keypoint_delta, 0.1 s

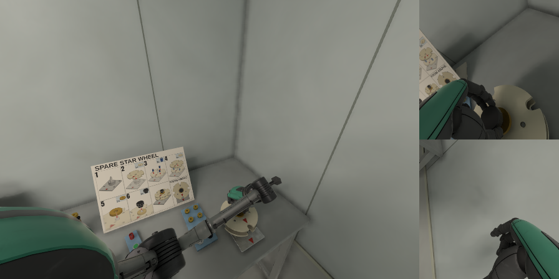R 597 355 -176, 37 93 0, 32 -13 94, 64, tips 15 -7 124, 15 101 125, 6 44 74, -10 41 66, -21 39 60. L 128 529 426, 1 100 0, 53 0 -85, 34, tips 17 -20 125, 24 -69 125, 6 -70 125, -10 -40 64, -21 -39 58. Base. Head 28 25. Camera 1488, 0 43 90, 100 1 0

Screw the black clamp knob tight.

R499500500501500500501500500t500499500i500500500m500500500r500500499l500500500 L499499500475501507526500493t499475493i499510497m500511496r500500497l501499497 B500500500
